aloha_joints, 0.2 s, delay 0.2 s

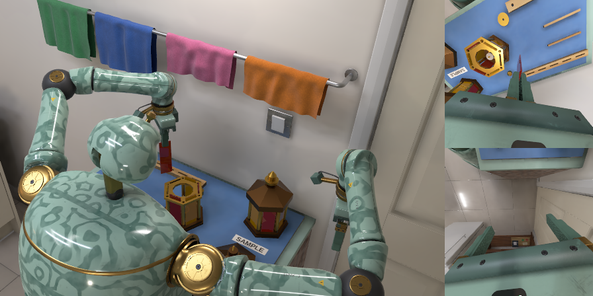R joints 128 76 -98 104 -132 140 -127, 410 -434 273, 0 -1 -100, 98 20 0, 110. L joints 133 36 -114 98 148 -101 50, 486 182 256, 1 0 -100, 59 81 1, 3. Torso joints 317. Base. Camera -446 -561 1119, 70 39 -60, 52 -86 4
[2.318, 0.622, -1.997, 1.710, 2.586, -1.769, 0.876, 0.03, 2.235, 1.333, -1.714, 1.811, -2.309, 2.447, -2.214, 1.00, 0.317, 0.000, 0.000, 0.000]

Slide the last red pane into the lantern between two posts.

[2.420, 0.489, -2.028, 1.733, 2.690, -1.695, 1.125, 0.00, 2.234, 1.331, -1.713, 1.811, -2.308, 2.445, -2.211, 1.00, 0.317, 0.000, 0.000, 0.000]
